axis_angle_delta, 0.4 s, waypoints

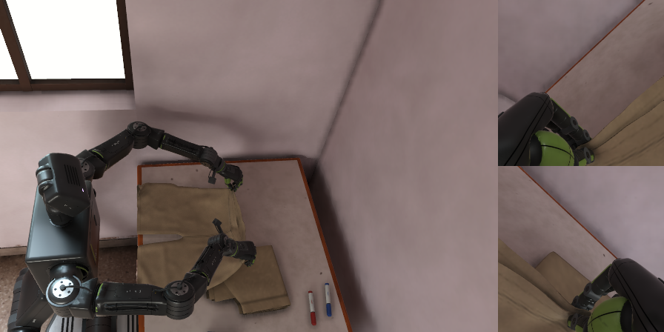R 632 -4 121, 9 2 -100, 99 15 9, 0, tips 16 39 125, 22 51 126, 8 51 126, -12 47 122, -28 49 110. L 640 335 113, 10 -2 -99, -98 15 -10, 0, tips 15 -39 125, 22 -51 126, 5 -49 126, -13 -47 122, -28 -49 109. Base. Camera 319 -774 1673, 20 61 -77, 98 -16 13

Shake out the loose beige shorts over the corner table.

right position: 1.4 -0.1 -0.8; thumb: 0.5 3.9 -2.2; index: -0.3 -2.3 -1.2; middle: -0.4 -1.4 -0.7; little: 0.0 0.0 0.0
left position: 1.3 0.1 -1.4; rotation: 0.14 -0.92 -0.37 0.1; thumb: 0.5 -4.0 -2.2; index: -0.3 2.5 -1.2; middle: 0.0 1.1 -0.6; ring: 0.0 -0.1 0.0; little: 0.0 -0.1 0.0
base: 0.0 0.0 0.0
